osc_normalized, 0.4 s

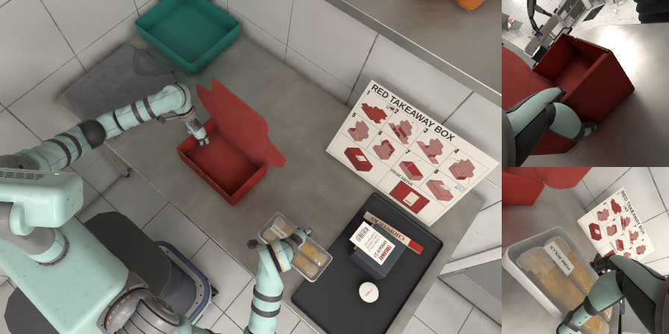R 439 -363 123, 0 -15 -99, 100 -2 0, 81, tips 12 -16 101, 18 91 103, 3 88 105. L 535 127 17, 0 9 -100, 1 100 9, 4, tips 14 -31 104, 19 -47 104, 4 -49 103. Base. Camera 188 -396 1185, 31 25 -92, 65 -76 1

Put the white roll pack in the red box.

[0.158, 0.577, -0.003, 0.000, 0.000, 0.000, -0.05, 0.012, 0.063, -0.003, -0.006, -0.033, 0.006, 0.001, -0.027, -0.007, 0.001, 0.002, -0.001, 0.000, 0.000, 0.000, 0.99, 0.000, 0.000, 0.000, 0.000, 0.000, 0.000, 0.000, 0.000, 0.000, 0.000, 0.000, 0.000]
